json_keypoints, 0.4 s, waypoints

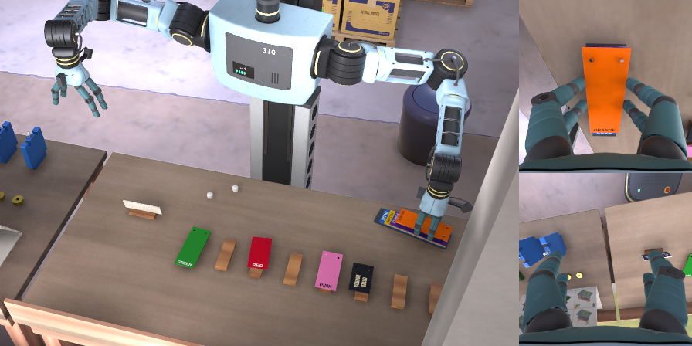R 388 -413 265, 0 0 -100, 0 100 0, 112, tips 19 -66 131, 19 66 131, -19 66 131, -19 -66 131. L 238 555 39, 0 0 -100, 100 -8 0, 51, tips 19 34 131, 19 -33 131, -19 -34 131, -19 33 131. Base. Camera 1420 551 1352, -64 -27 -72, -39 92 0
{"right": {"points": [388.2, -413.2, 385.3, 388.0, -479.0, 265.3, 388.0, -347.3, 265.4], "thumb": [18.6, -65.8, 131.2], "index": [18.6, 65.7, 131.2], "middle": [-18.6, 65.7, 131.2], "ring": [-18.6, -65.7, 131.2]}, "left": {"points": [238.0, 554.8, 158.8, 273.5, 551.9, 38.8, 202.8, 557.8, 38.7], "thumb": [18.6, 33.8, 131.2], "index": [18.6, -33.3, 131.2], "middle": [-18.6, -33.9, 131.3], "ring": [-18.6, 33.3, 131.5]}, "base": [0.0, 0.0, 0.000]}

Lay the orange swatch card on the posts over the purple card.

{"right": {"points": [388.3, -413.8, 385.1, 388.2, -479.6, 265.0, 388.2, -347.9, 265.1]}, "left": {"points": [238.9, 555.4, 142.5, 272.2, 552.2, 22.4, 205.0, 557.8, 22.6], "thumb": [18.6, 32.2, 131.1], "index": [18.6, -31.3, 131.2], "middle": [-18.6, -31.9, 131.2], "ring": [-18.6, 31.3, 131.5]}, "base": [0.0, -0.6, -0.001]}
